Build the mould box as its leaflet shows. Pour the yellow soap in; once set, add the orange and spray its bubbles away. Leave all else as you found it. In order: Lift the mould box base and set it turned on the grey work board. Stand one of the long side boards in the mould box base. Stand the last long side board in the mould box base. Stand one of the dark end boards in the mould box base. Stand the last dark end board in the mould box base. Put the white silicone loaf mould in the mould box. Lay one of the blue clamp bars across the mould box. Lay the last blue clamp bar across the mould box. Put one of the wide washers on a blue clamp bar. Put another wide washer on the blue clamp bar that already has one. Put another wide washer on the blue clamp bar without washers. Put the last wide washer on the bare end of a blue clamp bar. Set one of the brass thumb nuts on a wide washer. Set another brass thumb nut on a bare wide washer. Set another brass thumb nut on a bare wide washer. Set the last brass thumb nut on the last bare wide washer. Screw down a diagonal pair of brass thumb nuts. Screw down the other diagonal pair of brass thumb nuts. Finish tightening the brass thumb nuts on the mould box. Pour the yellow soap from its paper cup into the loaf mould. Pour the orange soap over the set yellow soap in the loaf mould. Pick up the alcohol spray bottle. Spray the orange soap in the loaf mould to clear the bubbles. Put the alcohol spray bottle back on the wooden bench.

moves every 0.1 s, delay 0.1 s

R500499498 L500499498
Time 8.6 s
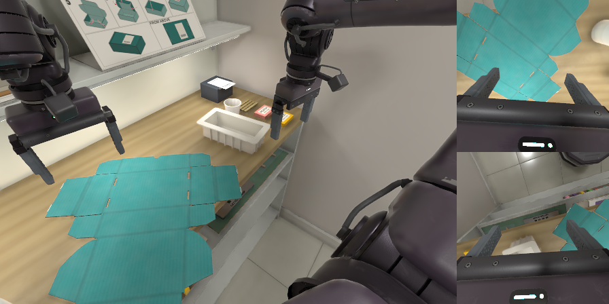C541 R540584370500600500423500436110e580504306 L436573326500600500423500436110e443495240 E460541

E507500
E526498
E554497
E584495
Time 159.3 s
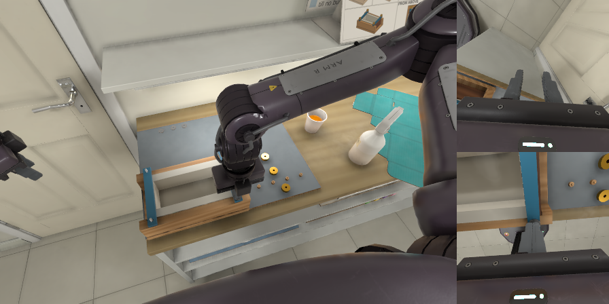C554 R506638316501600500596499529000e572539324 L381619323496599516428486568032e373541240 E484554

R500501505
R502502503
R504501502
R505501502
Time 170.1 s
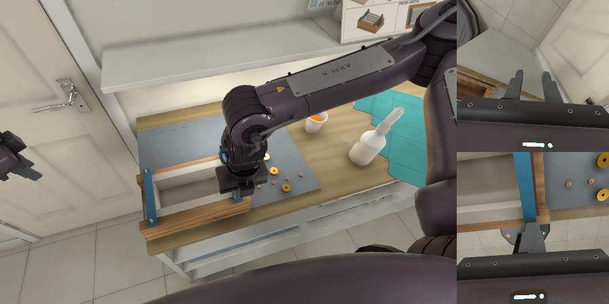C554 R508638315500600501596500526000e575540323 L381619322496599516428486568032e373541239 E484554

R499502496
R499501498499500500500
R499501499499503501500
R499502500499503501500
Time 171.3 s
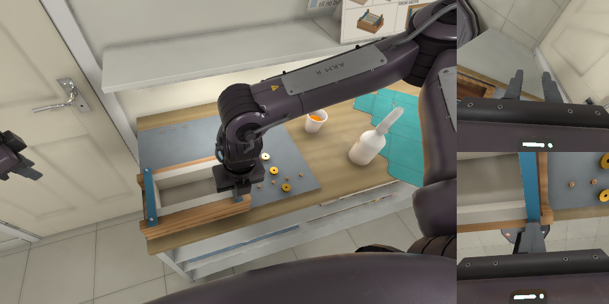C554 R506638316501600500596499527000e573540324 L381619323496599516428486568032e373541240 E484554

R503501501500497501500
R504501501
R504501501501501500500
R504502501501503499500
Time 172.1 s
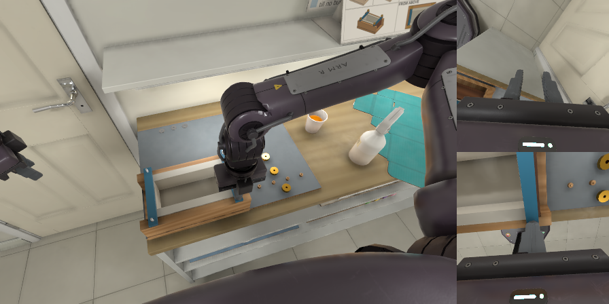C554 R507638316500600500596500528000e576541324 L382619323496599516428486568032e374541240 E484554

hold
hold
R502496498500501500500
R503492497500502499500e496489499
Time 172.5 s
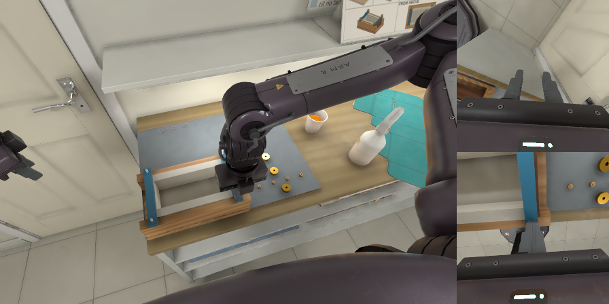C554 R508638316500600500596500529000e576541323 L381619323496599516428486568032e373541240 E484554

R503490496e497486499
R502490494e497487498
R501494495501500500500
hold
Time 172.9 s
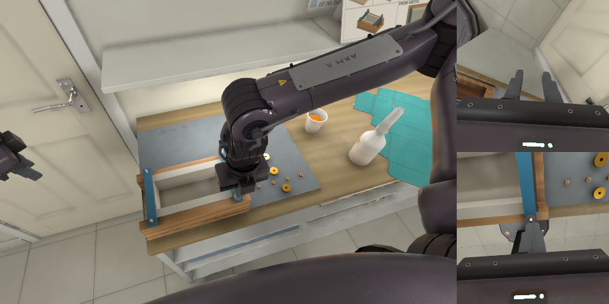C554 R508634314500600500596500528000e575535322 L381619323496599516428486568032e373541239 E484554

hold
hold
R501501500
R500502501
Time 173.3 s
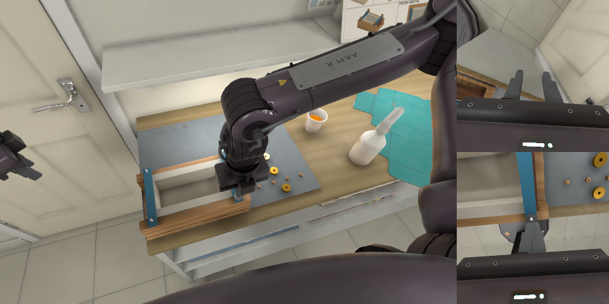C554 R508633314501600501596499528000e575535322 L381619323496599516428486568032e373541239 E484554

R499503502
R499504502499500500500
R500504501
R501505501500499501500
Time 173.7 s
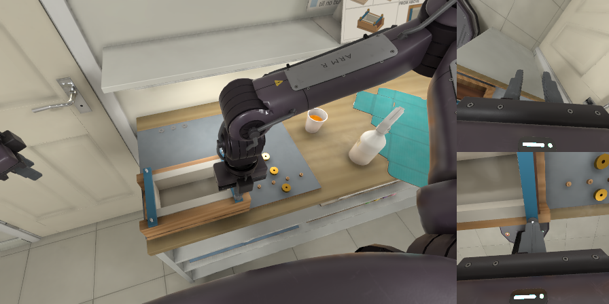C554 R507635316501600500596499528000e574536323 L381619323496599516428486568032e373541239 E484554

R501505500
R501505499500500500500
R501505499
R500505499
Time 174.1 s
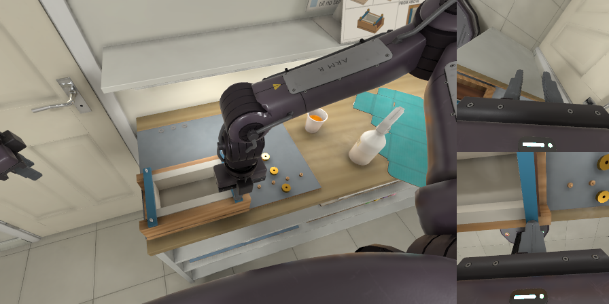C554 R507637316500600500596500528000e573537323 L381619323496599516428486568032e373541239 E484554

R501500499
hold
hold
hold
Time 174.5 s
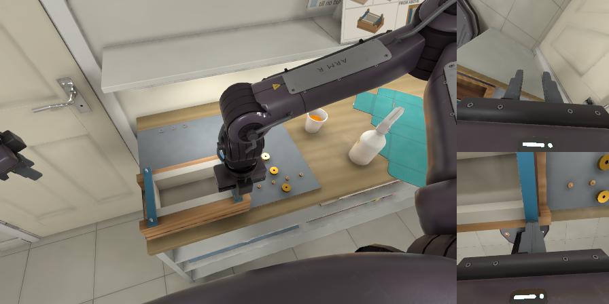C554 R507637316500600500596500528000e573537323 L381619323496599516428486568032e373541239 E484554

hold
hold
R500500500
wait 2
R500501500
R500501499
R501501498
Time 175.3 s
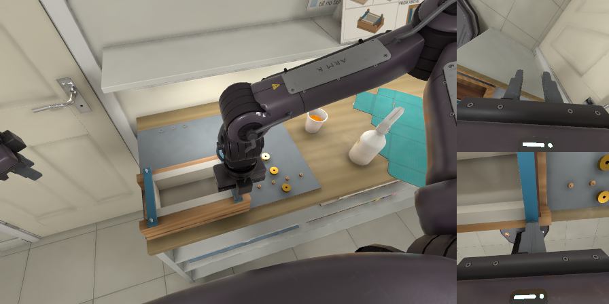C554 R507637316500600500596500528000e573537324 L381619323496599516428486568032e373541240 E484554

hold
R502501499
hold
hold
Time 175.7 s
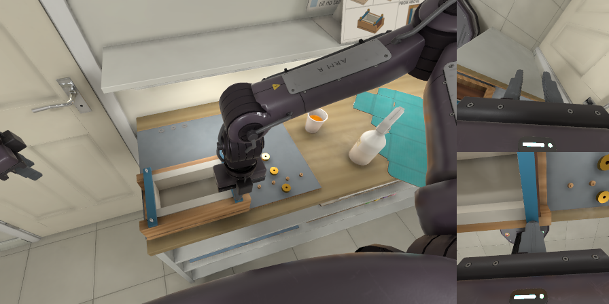C554 R507637316500600500596500528000e573537323 L381619323496599516428486568032e373541239 E484554

R501502500
R501503499
R501505499
R501507499
R501500500
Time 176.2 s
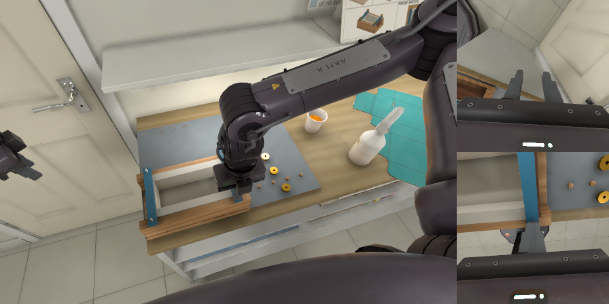C554 R507638316500600500596500528000e573538324 L381619323496599516428486568032e373541240 E484554

hold
R501500499
hold
hold
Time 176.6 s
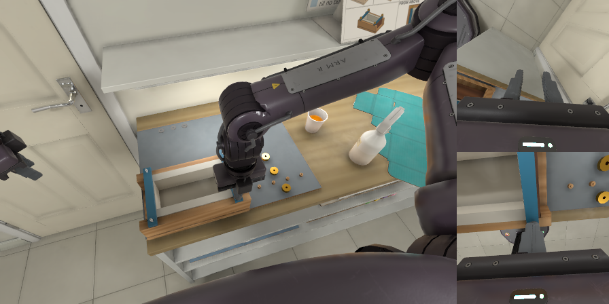C554 R507637316500600500596500528000e573537323 L381619323496599516428486568032e373541239 E484554

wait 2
R502501499
hold
R502502499
hold
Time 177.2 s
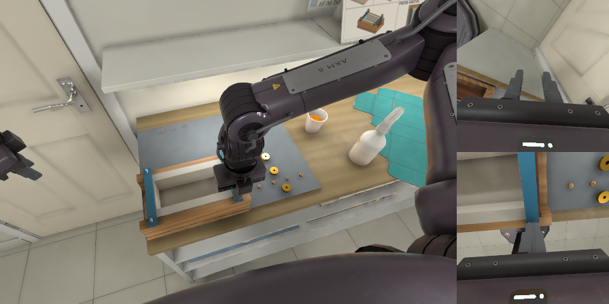C554 R507637316500600500596500528000e574538323 L381619323496599516428486568032e373541239 E484554

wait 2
R502502500
R502501499
R503502499
R503502498
R502502498
R501501498
R501502498
R501502499
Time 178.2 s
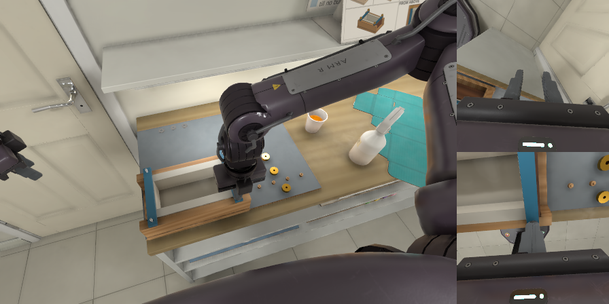C554 R507637316500600500596500528000e573538323 L381619323496599516428486568032e373541239 E484554

R500502499
R500501500
R501502500
R501502501
hold
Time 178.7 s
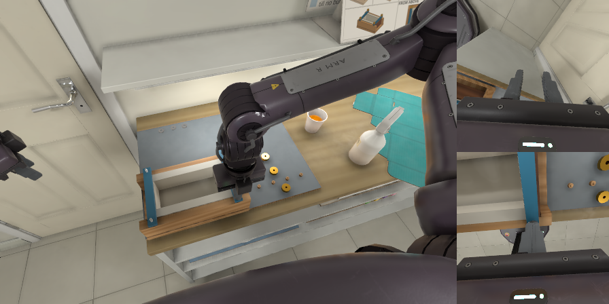C554 R507637316500600500596500528000e573538324 L381619323496599516428486568032e373541240 E484554

R502501501
R503501501
R503502501
R503502500
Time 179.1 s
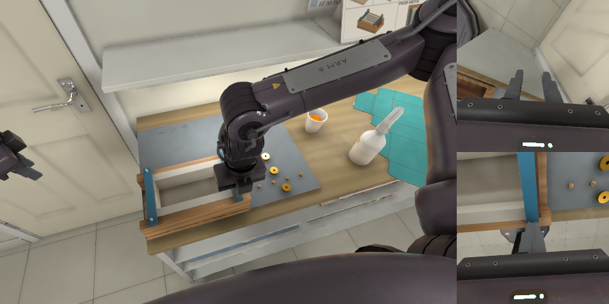C554 R507637316500600499596500528000e574538324 L381619323496599516428486568032e373541240 E484554

R504501499
R504502498
hold
R503502497
R502502496
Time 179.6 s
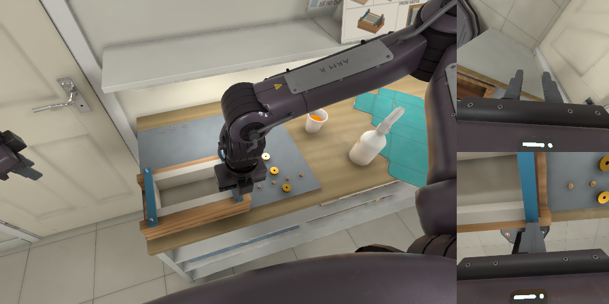C554 R507637316500600500596500528000e574538323 L382619323496599516428486568032e373541239 E484554

R502502495
R501501495
R499502496
hold
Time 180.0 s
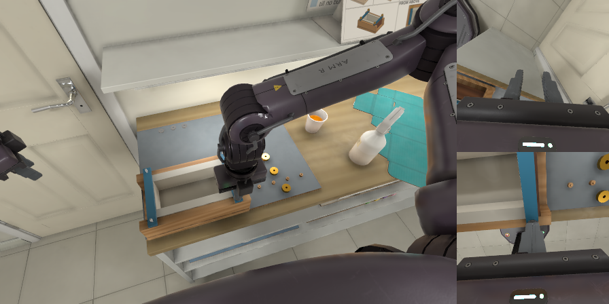C554 R507637315500600500596500528000e574538323 L381619323496599516428486568032e373541239 E484554

R498502499
R497501500
R497501501
R498502502
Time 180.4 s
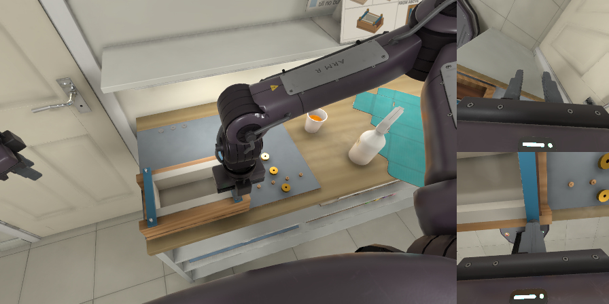C554 R506637315501600500596499528000e572538324 L381619323496599516428486568032e373541239 E484554

R499502504
R500501505
R502501505
R503501504
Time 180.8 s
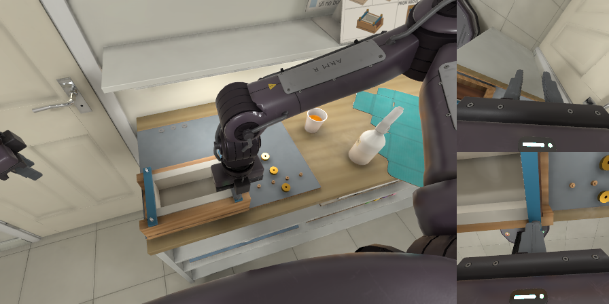C554 R506637317501600499596500529000e572538324 L381619323496599516428486568032e373541240 E484554

R504501504
R505502503
R506501501
R506502499
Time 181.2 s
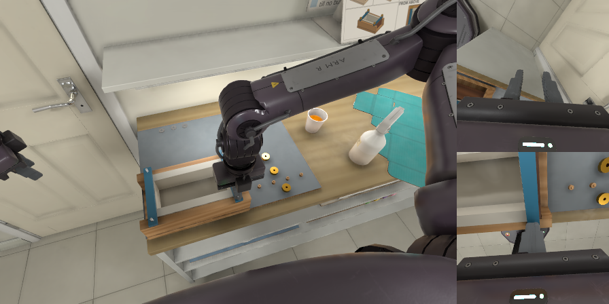C554 R506637317500600499596500528000e574538324 L381619323496599516428486568032e373541240 E484554

R505502498
R506502497
R506501495
R506502494
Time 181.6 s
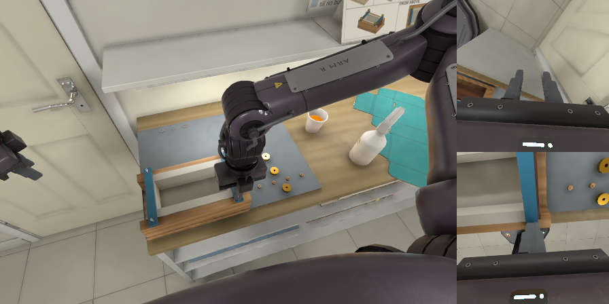C554 R507637317500600500596500528000e575538323 L382619323496599516428486568032e374541239 E484554

R504502495
R502502495
R501502495
R500502494
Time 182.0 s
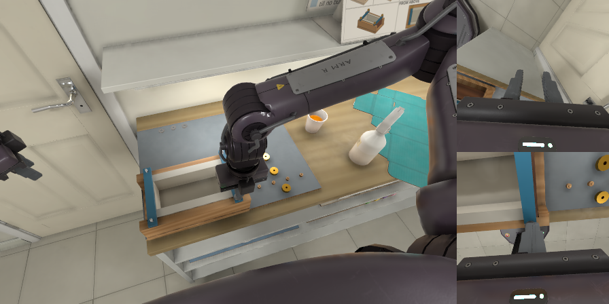C554 R508637316500600500596500528000e575538323 L381619323496599516428486568032e373541239 E484554

R500502493
R499502493
R498501494
R498502494
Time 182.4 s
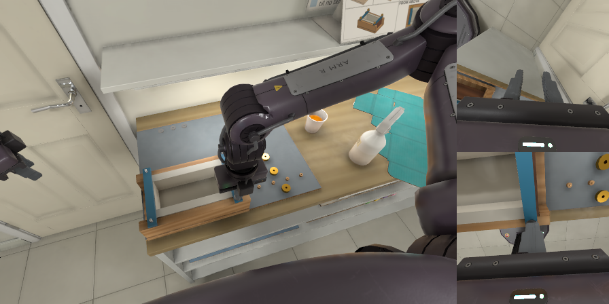C554 R507637315500600501596500528000e574538323 L381619322496599516428486568032e373541239 E484554

R498502496
R499501498
R499502500
R498501501
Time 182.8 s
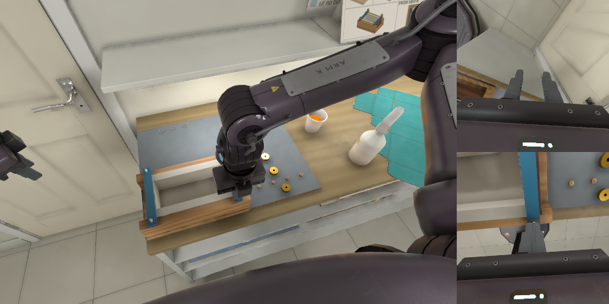C554 R506637315501600500596499528000e573538324 L381619323496599516428486568032e373541239 E484554

R498501503
R498501504
R499502505
R500501505
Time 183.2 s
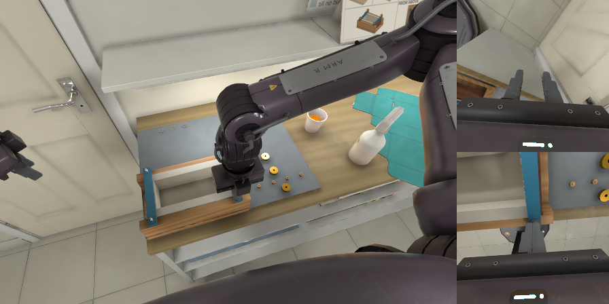C554 R506637316501600499596500528000e572538324 L381619323496599516428486568032e373541240 E484554

R501501505
R502501505
R503502504
R504501502
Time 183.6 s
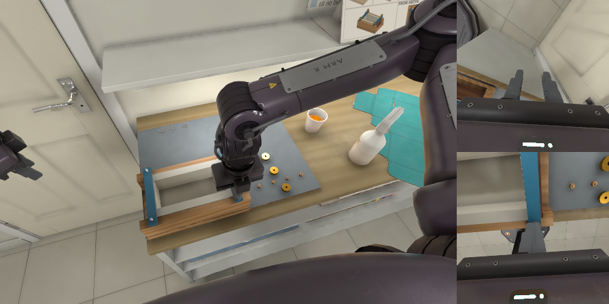C554 R506637317500600499596500528000e573538324 L381619323496599516428486568032e373541240 E484554

R505501501
R505501499
R506501498
R505502497
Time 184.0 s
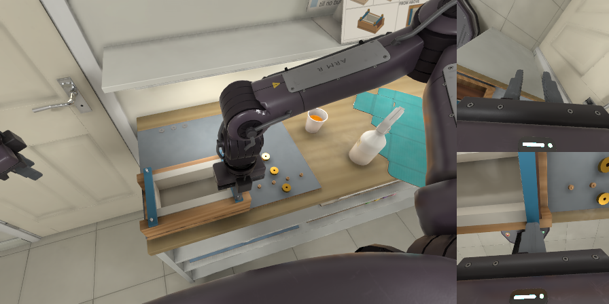C554 R507637317500600499596500528000e574538323 L382619323496599516428486568032e373541240 E484554

R505502495
R504502494
R503501495499501500500
R502502495499502500500
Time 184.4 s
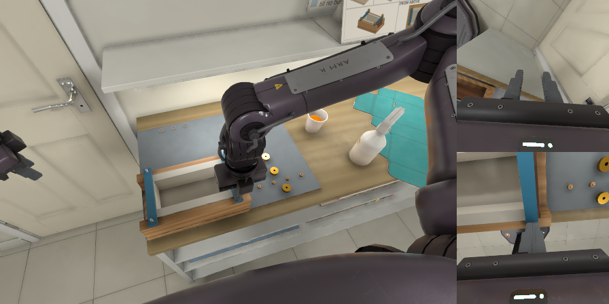C554 R507637316500600500596500528000e575538323 L382619323496599516428486568032e373541239 E484554

hold
R501501496500498499500
R500502496499496499500
R500502497
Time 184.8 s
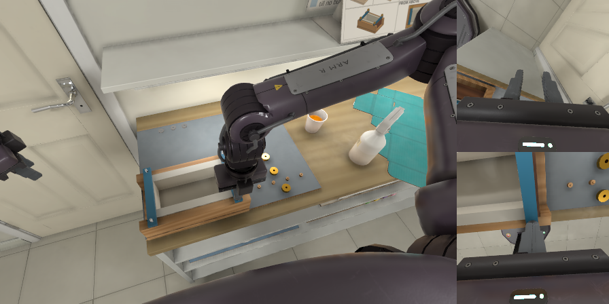C554 R507637316500600500596500528000e574538323 L381619323496599516428486568032e373541239 E484554

R500501498499501500500
R500501498500503501500
R499502499
R499502500500499500500
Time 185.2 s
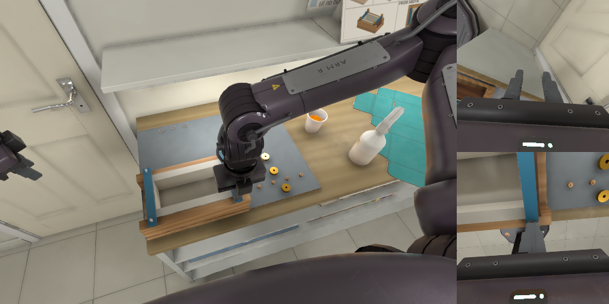C554 R507637316500600500596500527000e574538323 L381619323496599516428486568032e373541239 E484554

R499501500500497500500
hold
R499501501500500501500
R499501502500503501500
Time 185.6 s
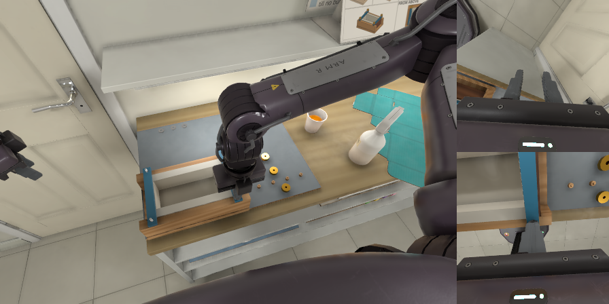C554 R507637316501600500596499529000e573538324 L381619323496599516428486568032e373541240 E484554

R500501502
R502501501500500500500
R502501500500497500500
R503501500
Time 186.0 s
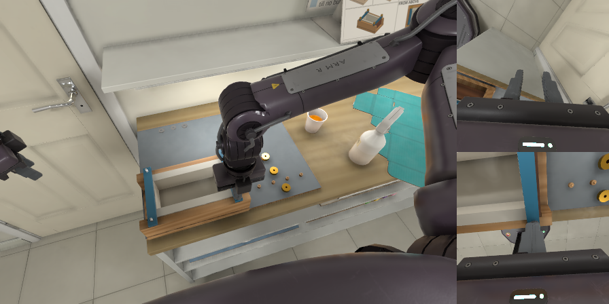C554 R506637316500600499596500527000e574539324 L381619323496599516428486568032e373541240 E484554

hold
R504501500501503500500
R504502499
R503502498
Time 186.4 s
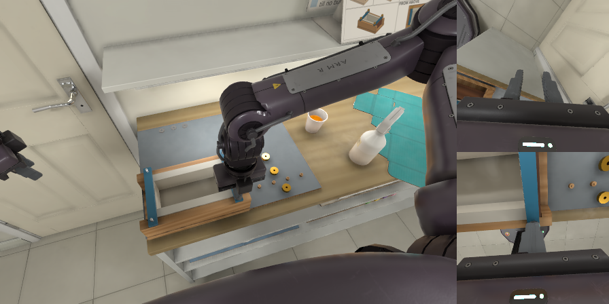C554 R507637316500600499596500528000e574539324 L382619323496599516428486568032e373541240 E484554

R503501498500498500500
R503501498500496500500
R502502498500498500500
R502502498500502499500
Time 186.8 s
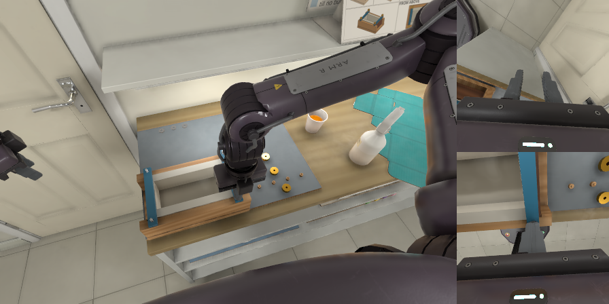C554 R507637316500600500595500530000e575539323 L382619323496599516428486568032e373541239 E484554

R502501498499504499500
R502501499499502500500
R501502499500498500500
R502502499500496500500
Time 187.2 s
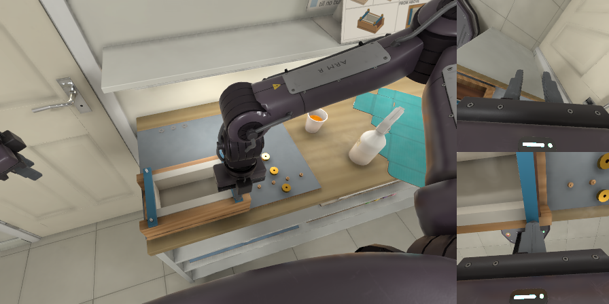C554 R507637316500600499596500527000e574539323 L381619323496599516428486568032e373541239 E484554

R502501500500498500500
R502501500500502500500
R503502500500504500500
hold
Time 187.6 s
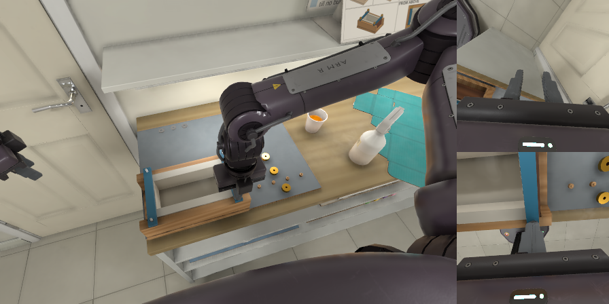C554 R507637316500600500596500529000e574539324 L381619323496599516428486568032e373541240 E484554

R504501500500499500500
R504501500500497500500
R503502499500497500500
R503502498501500500500
